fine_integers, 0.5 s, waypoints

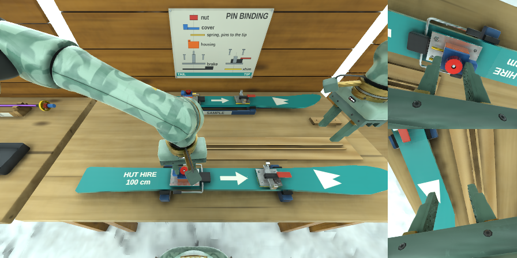R 425 -388 196, -1 0 -100, 100 -1 -1, 46. L 347 27 109, -1 0 -100, -8 100 0, 33. Base. Head 0 49. Camera 152 0 511, 66 0 -75, 0 -100 0
42491,-38756,19577,-22231,-22110,15,4605,34691,2694,10909,1250,-31332,-2,3336,0,0,0,10,8503

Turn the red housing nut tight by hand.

42448,-38744,19550,-22235,-22111,9,4605,34768,2889,10985,-8890,-30034,29,1859,0,-8,1,10,8503
